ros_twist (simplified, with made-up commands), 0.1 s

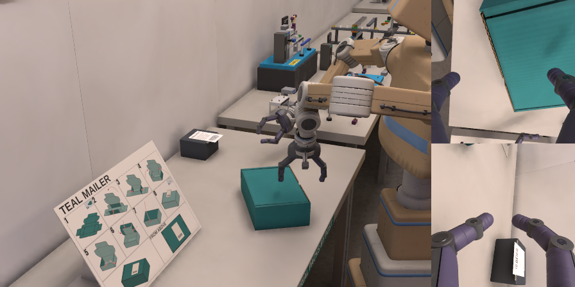R 475 -309 915, 77 57 -29, 40 -9 91, 21, tips 0 -20 146, 0 18 146. L 374 56 931, -1 -31 -95, 100 -3 0, 104, tips 0 61 146, 0 -60 147. Base. Camera 567 1456 1662, 4 -91 -40, -100 -3 -3

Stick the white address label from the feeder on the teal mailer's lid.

right_twist: {linear: {x: 0.158, y: -0.175, z: -0.013}, angular: {x: -0.08, y: -0.43, z: -0.34}}
right_gripper: {position: 0.022}
right_thumb: {thumb_x: 0.000, thumb_y: 0.000, thumb_z: 0.000}
right_index: {index_x: 0.000, index_y: 0.000, index_z: 0.000}
left_twist: {linear: {x: 0.000, y: 0.000, z: 0.000}, angular: {x: 0.00, y: 0.00, z: 0.00}}
left_gripper: {position: 0.105}
left_thumb: {thumb_x: 0.000, thumb_y: 0.000, thumb_z: 0.000}
left_index: {index_x: 0.000, index_y: 0.000, index_z: 0.000}
cmd_vel: {linear: {x: 0.000, y: 0.000}, angular: {z: 0.00}}
